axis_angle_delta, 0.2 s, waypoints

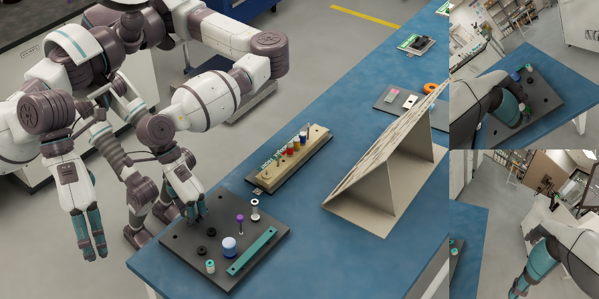R 703 -564 296, 0 1 -100, 86 -50 -1, 119, tips 21 -14 152, 30 130 154, 6 130 155. L 672 -295 50, -1 -1 -100, -100 4 1, 13, tips 22 -40 153, 34 -73 155, 9 -73 155. Base. Camera 1399 -837 1116, -53 51 -68, 74 67 -7

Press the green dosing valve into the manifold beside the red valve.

right position: -0.1 0.0 0.0; rotation: 0.20 -0.04 0.98 0.5; thumb: 0.0 0.0 0.0
left position: 0.0 0.0 0.1; gripper: 0.0; thumb: 0.2 -1.9 -0.6; index: -0.2 0.9 -0.4; middle: -0.1 1.0 -0.4
base: 0.0 0.0 0.0
